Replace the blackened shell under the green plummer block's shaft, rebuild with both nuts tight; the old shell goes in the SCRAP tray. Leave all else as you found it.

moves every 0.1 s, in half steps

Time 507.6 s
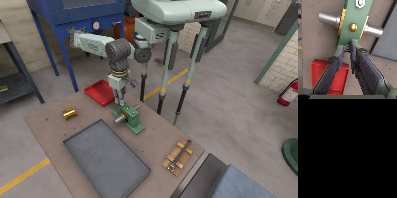C543 R477623382500600500462500408012e418585447

R498500496500384500500e500498500
R499500494500384500500e501500498
R501500496500384500500e501504496
R501500496498384499500e501498498
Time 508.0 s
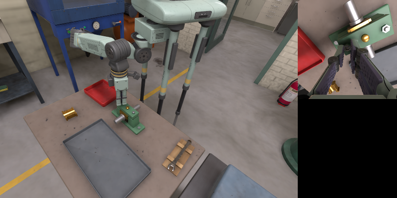C543 R477623381500600500542500409012e419585446

R502500497500384500500e500502497
R502500497500386500500e501498498
R504500498500384500500e501504496
R504500498500390500500e501500498
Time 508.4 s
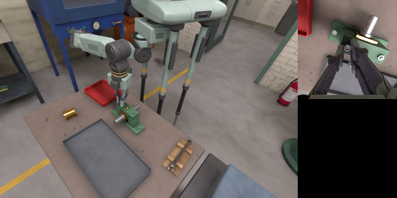C543 R477623381500600500595500469012e419585446

R503494500500428500500e502490504
R500490500500470500500e504478508
R500490500e502482507
Re502490504
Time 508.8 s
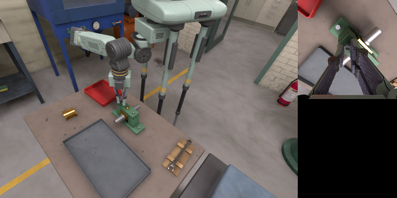C543 R477621381500600500600500501012e420582446

hold
hold
R497478498500510500500
R493460492500524500500
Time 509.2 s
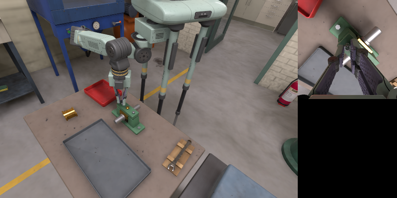C543 R477621381500600500600500501012e420581447

R486466485500550500500
R478490476500572500500
R473512473500584500500
R473522473500588500500
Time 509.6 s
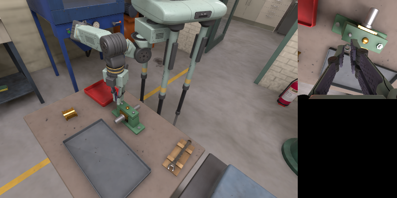C543 R473616376500600501590500456012e422575448

R473528473500588500500e496512495
R473530473499586502500e495516494
R473532473499586502500e498508496
R475530474499588502500e497516490
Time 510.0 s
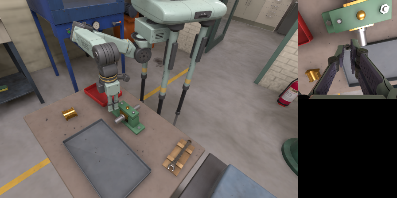C543 R467623371500600501547500412012e422576447

R476528472500588500500e496520489
R473530473500586500500
R473530473500586500500
R475530474499588502500e500510493
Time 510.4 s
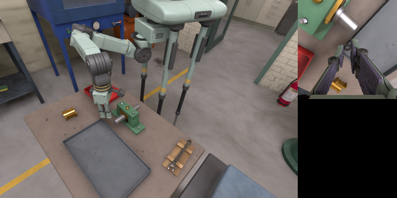C543 R462629365500600501487501401012e422578445

R475530474499588502500e497524488
R475532474500586500500
R475530474500586500500
R475528474499584502500
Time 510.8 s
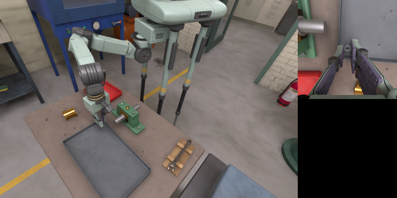C543 R457635359501600501431501428012e422581442

R479522477499568502500
R485516484498550499500
R492510491500530500500
hold
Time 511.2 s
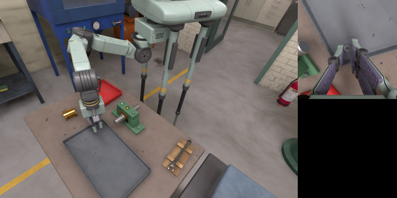C543 R453639356501600500409501459012e423581441

hold
hold
R502516501
R502530501
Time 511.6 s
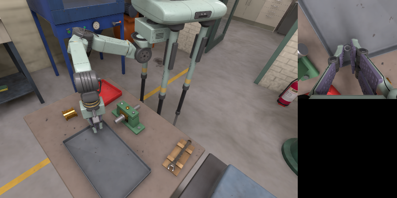C543 R454641356500600501409501460012e423581441

R500534500
R500524500
R500514500
R500506500498500499510
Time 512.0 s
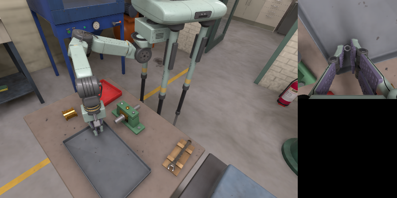C543 R453645356500600500409500460012e422584440

R500500500500500500509
R500500500500500500500
hold
hold
hold
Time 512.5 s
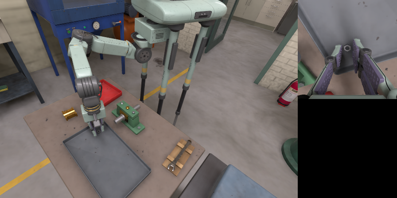C543 R453645356500600500409500460021e422584441

R502476501500502500500
R506452502500506500500
R522432507500524500500e507484500
R542432514500546500500e510484497
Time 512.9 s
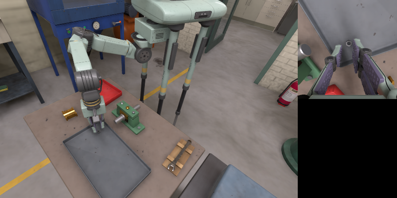C543 R455637357500600500406500467021e423581441

R560442519500566500500e510488493
R571450522500578500500e514480491
R577456524500586500500e515486486
R575458523502588501500e518482486
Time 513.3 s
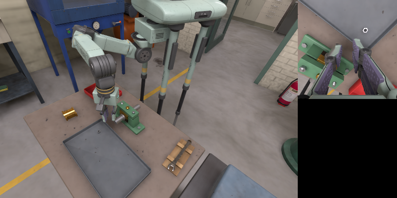C543 R469626361500600499402500518021e426577440

R577458524501588498500e520488480
R577458524501588498500e525478483
R575464526501586498500e523488479
R572472523500582500500e524486481
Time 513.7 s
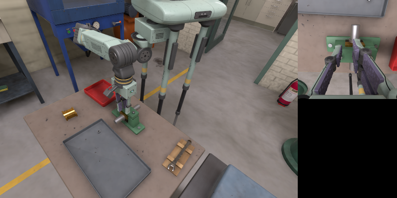C543 R483618365500600500425500567021e430574436

R551500515500558500500e515494486
R527524507500532500500
R508524503501512498500
hold
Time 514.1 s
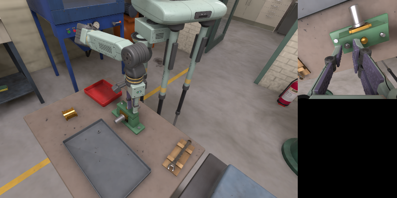C543 R492619368499600499453500588021e432573434

hold
hold
R498510499
R498520499
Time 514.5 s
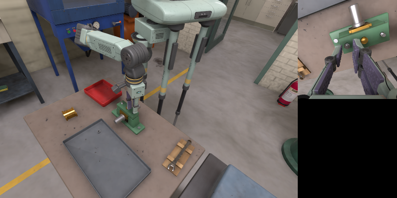C543 R492620368500600500454500589021e432574434

R500522500
R500518500
R500510500
hold
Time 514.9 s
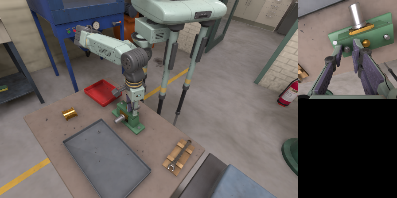C543 R492624368500600500454500589021e431575434

hold
R500500500500500500487
hold
hold
hold
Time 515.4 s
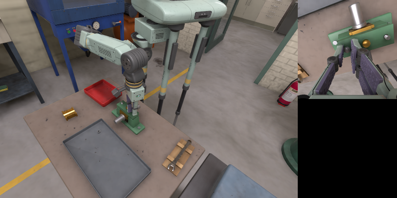C543 R492624368500600500454501589013e431575434

hold
hold
hold
R499500502502500501490
hold
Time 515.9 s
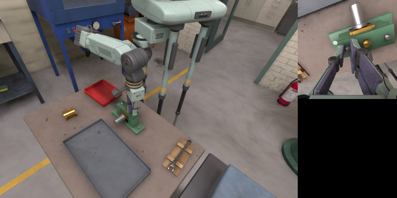C543 R492624368500600500454501589011e431575434

hold
R499500502500492500500
R499500502500454500500
R499500502500412500500
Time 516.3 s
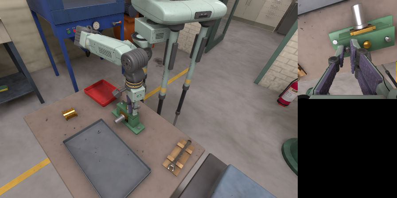C543 R492624368500600500443500582011e431576433

R499500502500388500500
R499500502500380500500
R499500502500384500500
R499500502500382500500e498524489
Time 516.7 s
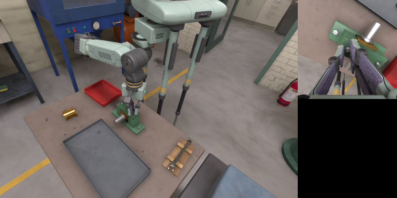C543 R492624368500600500401500516011e430584430

R499500502500382500500e499510494
R497500500500380500500e500506497
R497500500500384500500e500500500
R497500500500382500500
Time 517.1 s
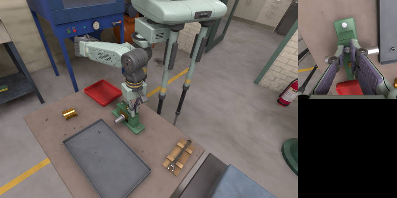C543 R492624368500600500423500437011e430585429

R498500499500384500500e500494503
R498500499500384500500
R498500499500382500500e500494503
R498500499500382500500e498498503
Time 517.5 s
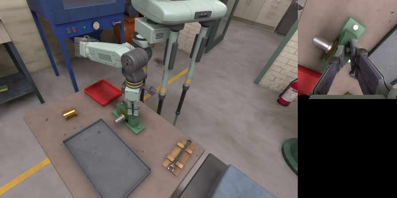C543 R492624368500600500496500400011e430586429

R498500499500386500500e500500500
R498500499500384500500e500500500
R500500500500382500500
R500498500500382500500e500494503
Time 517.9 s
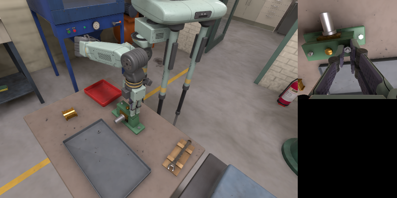C543 R492624368500600500570500429011e430586429

R500498500500382500500e502494501
R500498500500382500500e499492504
R500498500500382500500e500500500
R500498500500390500500
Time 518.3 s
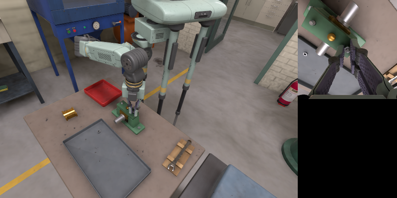C543 R492624368500600500600500505011e430585429

R500500500500428500500
hold
hold
R500500500500500500500
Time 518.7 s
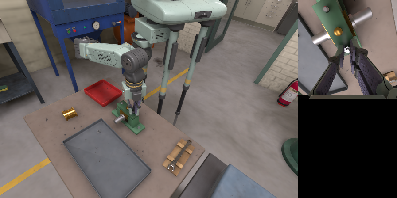C543 R492624368500600500594500535011e429587428

R500500500500500500510
hold
hold
R502500501
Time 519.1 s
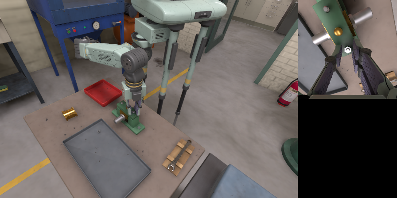C543 R492624368500600500593500536021e429587428

R502498501500508500500
R500494500500548500500
R500492500500592500500
R500494500500618500500
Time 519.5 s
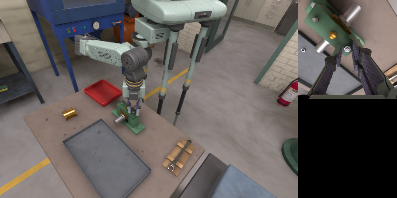C543 R492623368500600500600500503021e430584430

R500498500500620500500e505456521
R500500500500620500500
R500500500500622500500e502480511
R500500500500624500500
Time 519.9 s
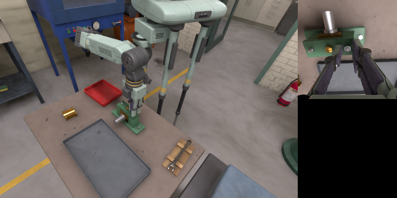C543 R492622368500600500559500420021e431576433

R500500500498624499500e497504500
R500498500500624500500e497502500
R500500500500624500500e497510498
R500500500500622500500e500496503
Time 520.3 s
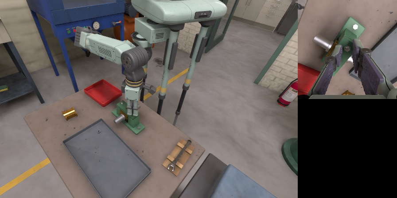C543 R492622368500600500486500401021e431576433

R500502500500620500500e497504500
R500500500500622500500e500494503
R500500500500622500500e500502500
R500500500500622500500e498504499
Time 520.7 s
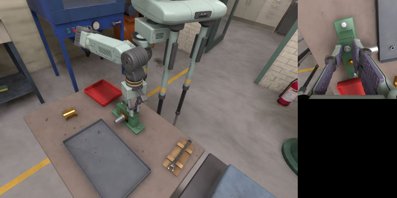C543 R492622368500600500410500456021e431576433

R500500500500624500500e498504499
R500500500500622500500e500498500
R500500500500622500500e500498503
R500500500500622500500e500498503
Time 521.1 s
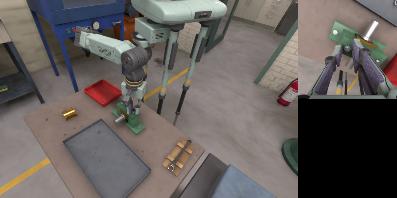C543 R492622368500600500409500541021e431576433

R500500500500624500500e500500500
R500500500500622500500e498506496
R500500500500622500500e500498500
R500504500500622500500e500502500
